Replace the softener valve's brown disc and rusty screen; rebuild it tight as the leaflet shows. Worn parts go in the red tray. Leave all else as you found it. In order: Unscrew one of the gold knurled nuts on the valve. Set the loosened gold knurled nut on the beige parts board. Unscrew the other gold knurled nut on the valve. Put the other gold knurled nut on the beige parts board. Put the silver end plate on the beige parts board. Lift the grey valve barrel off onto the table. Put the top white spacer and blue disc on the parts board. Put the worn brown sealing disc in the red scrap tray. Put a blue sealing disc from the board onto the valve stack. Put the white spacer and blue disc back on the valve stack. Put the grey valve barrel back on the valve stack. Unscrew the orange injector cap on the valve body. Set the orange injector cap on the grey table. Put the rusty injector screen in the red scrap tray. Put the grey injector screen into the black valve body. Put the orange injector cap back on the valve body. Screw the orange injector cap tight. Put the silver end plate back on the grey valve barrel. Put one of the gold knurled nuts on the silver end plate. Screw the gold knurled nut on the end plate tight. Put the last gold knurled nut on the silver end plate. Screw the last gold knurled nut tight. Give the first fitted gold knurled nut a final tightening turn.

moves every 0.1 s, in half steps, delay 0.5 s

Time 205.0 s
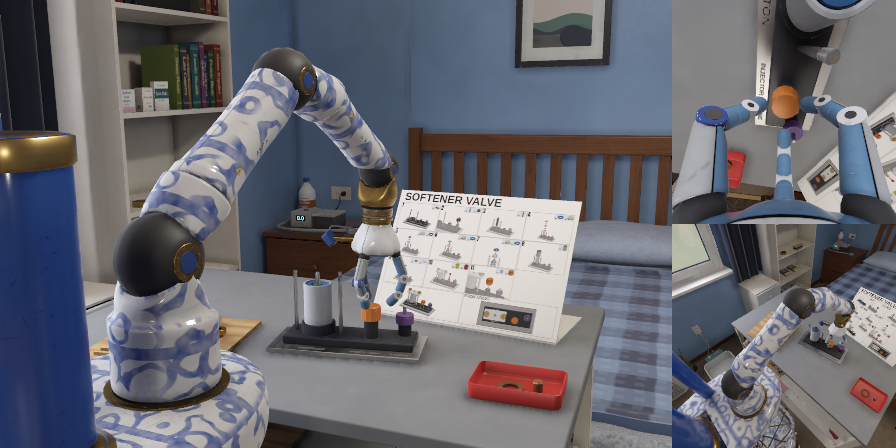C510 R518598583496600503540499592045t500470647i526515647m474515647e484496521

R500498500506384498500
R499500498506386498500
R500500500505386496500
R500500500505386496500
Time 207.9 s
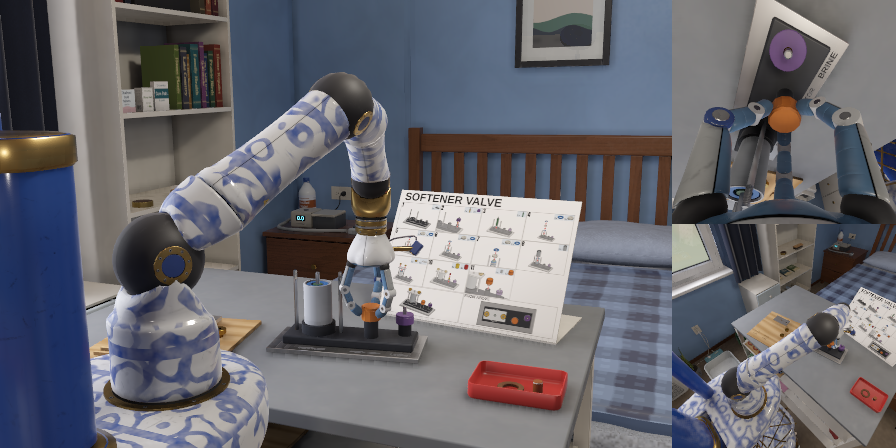C510 R516603584498600501447500415032t500477646i521512646m479512646e502504512

R499498498495620504500i472483482
R499498498494618502500
R499498498495618504500
R499498498495620504500
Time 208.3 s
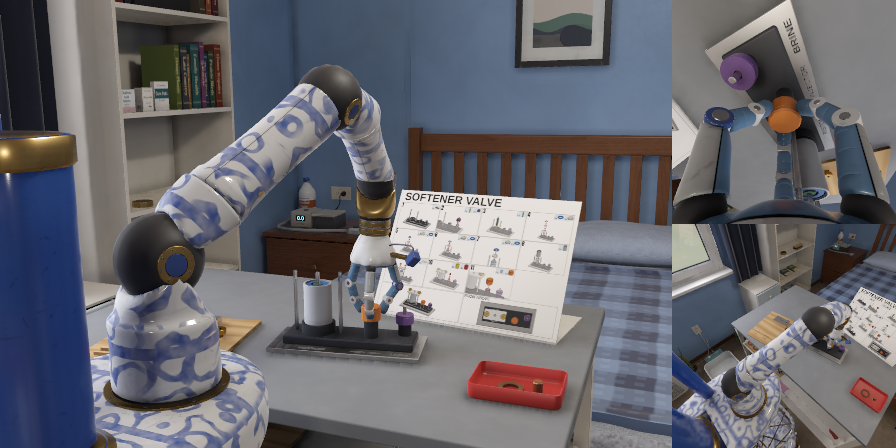C510 R517603584496600503401496487031t500478646i520512646m479512646e497501515

R499498498494618505500
R498498501494618505500
R497498500495618504500
R497498500495618504500
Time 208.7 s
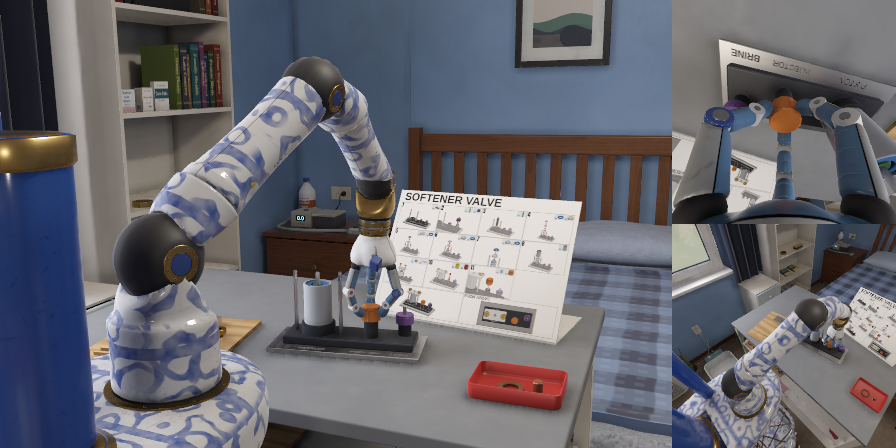C510 R516603584497600503427496569031t500478646i521512646m479512646e490499518

R497498500495618504500
R498498501495620504500
R498498501495620504500i471485482
R498498501495618504500
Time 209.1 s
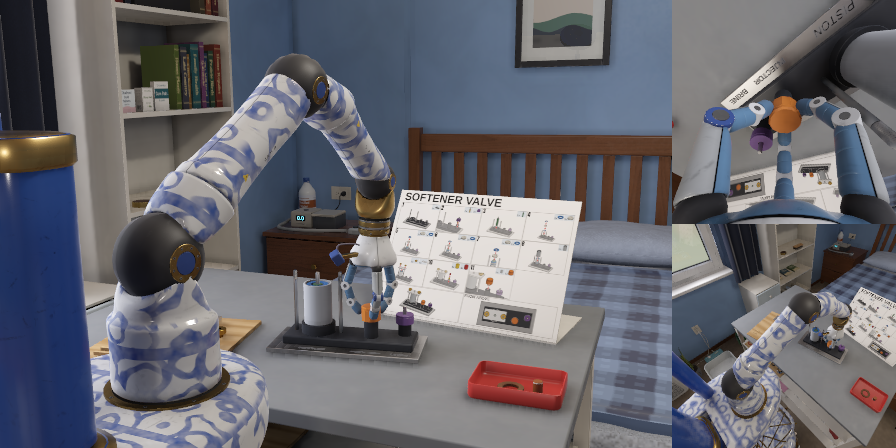C510 R516603584496600503508498600031t500478646i521512646m480512646e484498522

R500498500495618504500
R500498500495618504500
R498498501495620504500
R500498500494620502500
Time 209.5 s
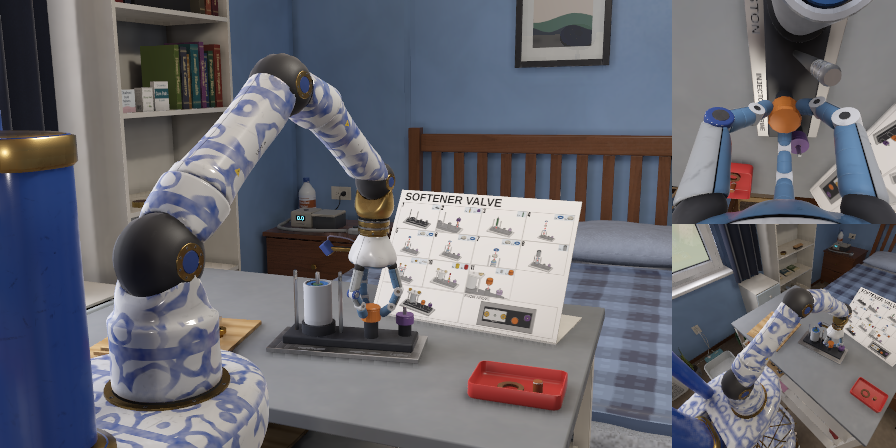C510 R516603584496600503576501566031t500477646i521512646m480512646e480498525

R500498500494618502500
R500498500496620501500
R500498500496616498500
R498498501496596498500
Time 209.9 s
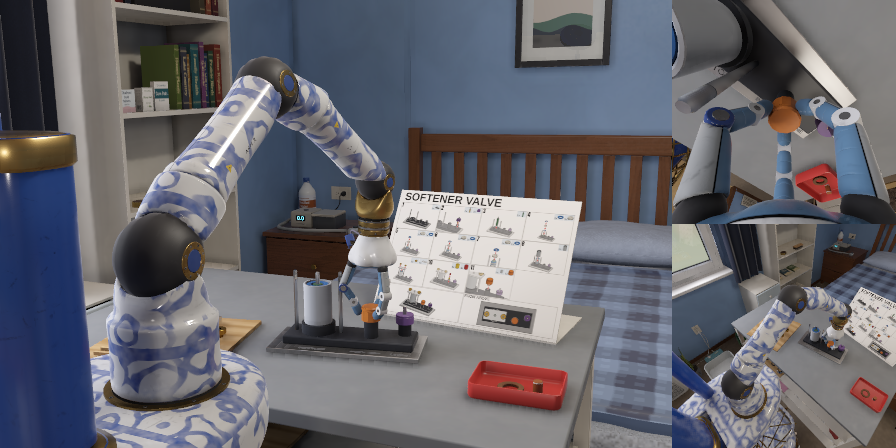C510 R516603584496600503596505472031t500477646i521512646m480512646e473499530

R498498501496574498500
R500498500496564498500
R500498500498562497500
R500498500499562498500
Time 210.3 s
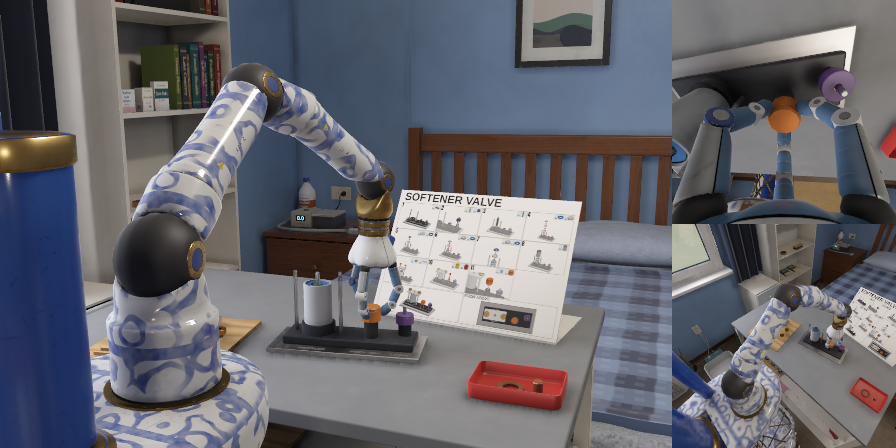C510 R516604584497600503539504408031t500477646i520512646m480512646e466501534

R500498500499558498500
R500498500500536500500
Ri470487483m526482483
R500500500500498500500
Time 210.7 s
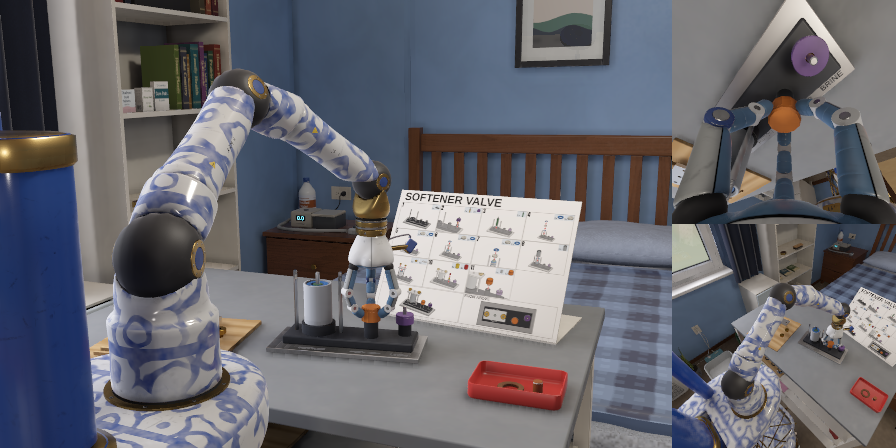C510 R516604585499600501484501401031t500477646i521511646m480512646e462504537

hold
hold
Ri469488482m525481483
hold
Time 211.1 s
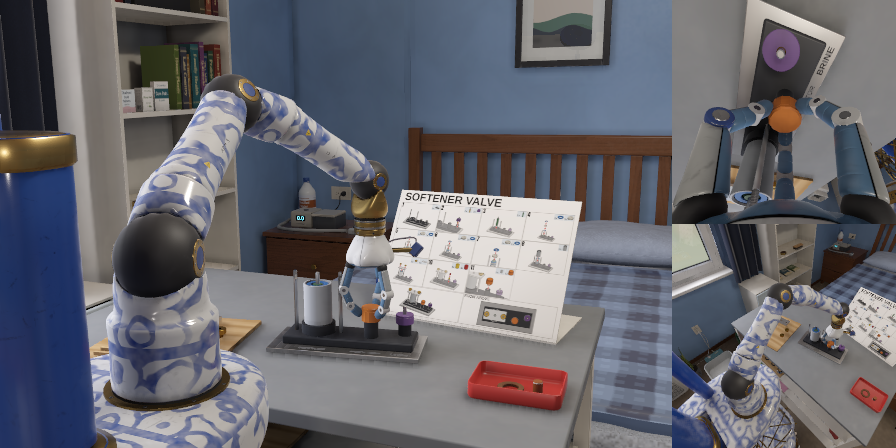C510 R516604585500600501453501412031t500477646i522510646m481514646e460505538

Rt500518491i475489487m521484487
Rt500507497i490496496m509494496
R500498500500500500500t500499500i501500500m500501500
Rt500499500m499501500
Rt500498500i501501500m499501500
R502500499500500500500t500498500i501501500m498500500
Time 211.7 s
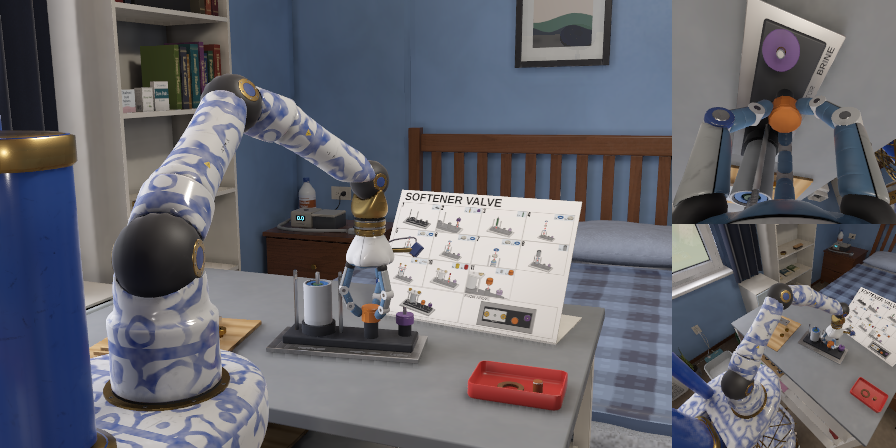C510 R516604585500600501455501411033t500476646i523511646m480514646e460505538

R502498499t500495500i503503500m496502500
R500484500t500489500i508506500m489504500
R500468500500502500500t500485500i512508500m485507500
R500452500t500482500i515510500m483508500
R500442500t500482500i516510500m484509500
R500436500t500481500i517510500m484509500
R500436500t500486500i513508500m487507500
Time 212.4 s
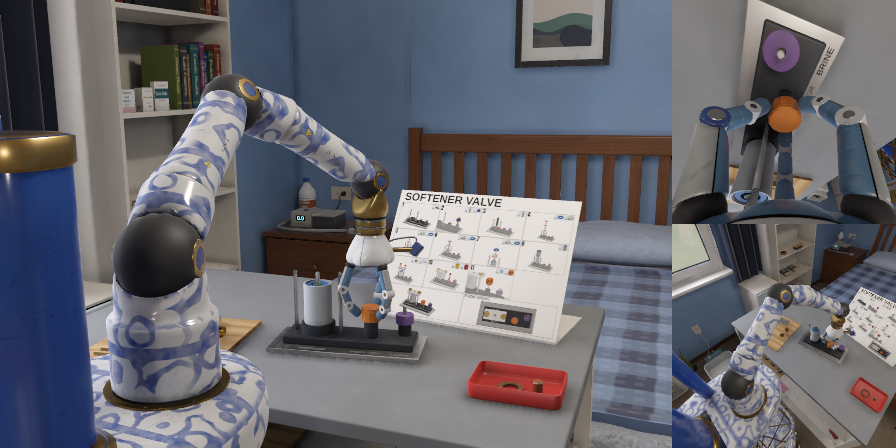C510 R516602585500600501455501411044t500470646i527514647m475516646e460504538

R492440503498498501500t500491500
R482448506498494501500
R467462510500482500500
R454476515500468500500
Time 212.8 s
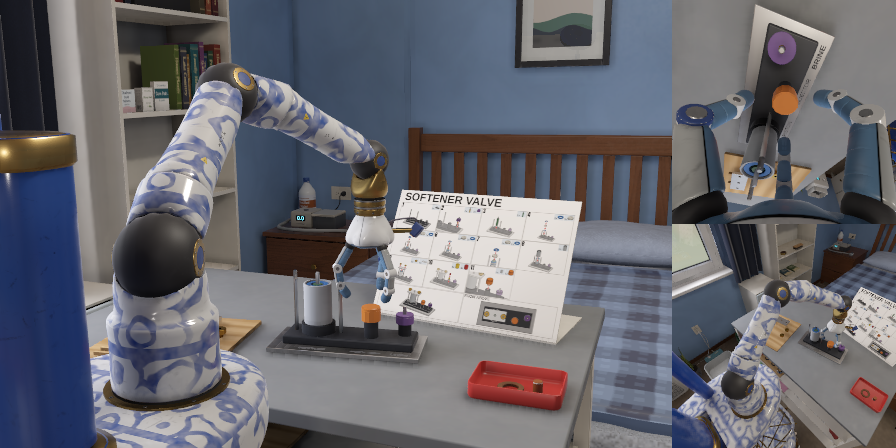C510 R516591585500600501454501411087t500448647i544525647m456526647e458499535

R446488519498452501500
R446496521498436501500
R446498521500418500500
R445500520500406500500
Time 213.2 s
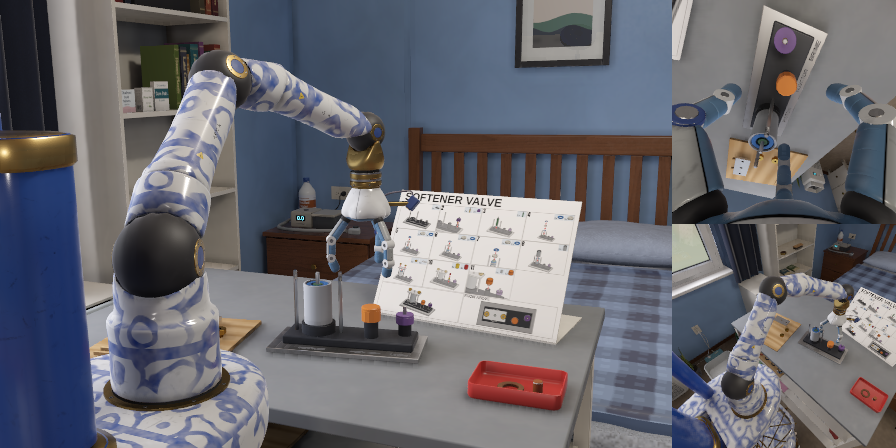C510 R512580586500600501460501409105t500440647i552530647m448530647e456495531

R445500520500396500500
R446500519500388500500
R445500520500386500500
R443500518500386500500
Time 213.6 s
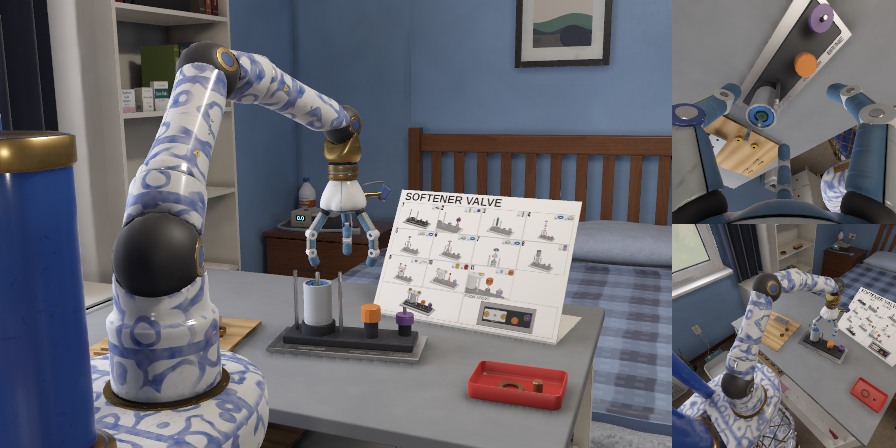C510 R502578590500600500497500400105t500439647i552530647m448530647e453492530

R445502520498386501500
R445500520500386503500
R445500520500384503500
R445500520501386502500
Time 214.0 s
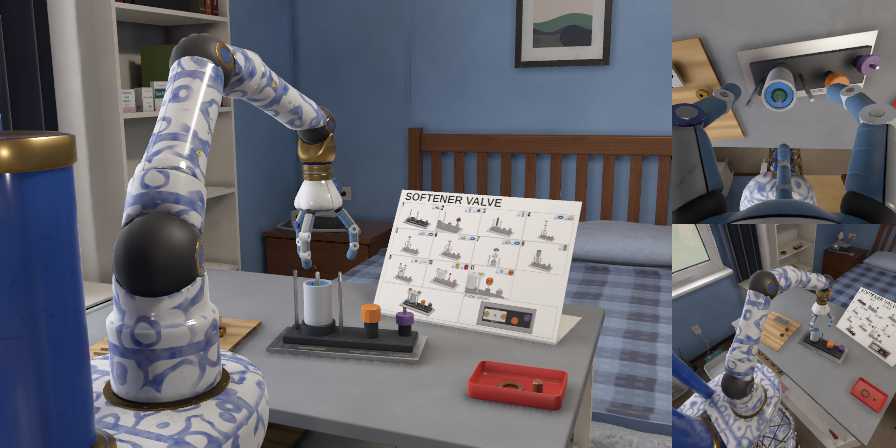C510 R489578594501600501576500435105t500439647i552530647m448530647e451489527

R445502520500386500500
R445504520500386500500
R446510519500386500500
R447514520500386500500
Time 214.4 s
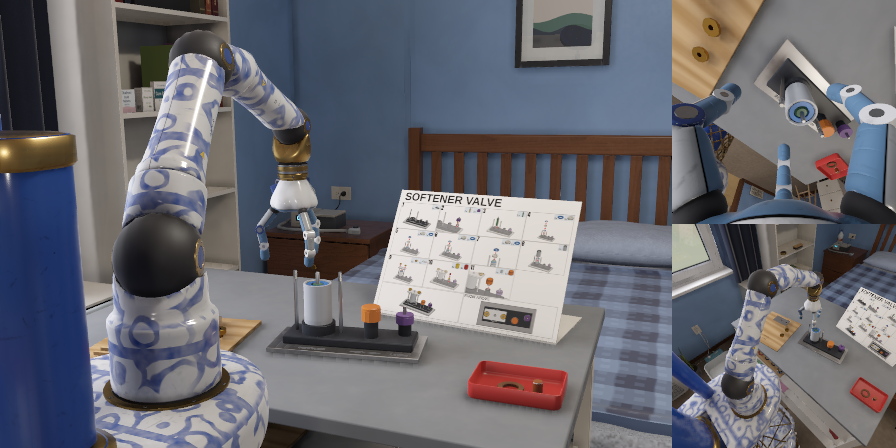C510 R476578599500600500599500516105t500439647i552530647m448530647e451489526

R447518520498384501500
R449522519498384501500
R452524516501386502500
R451528515501386502500
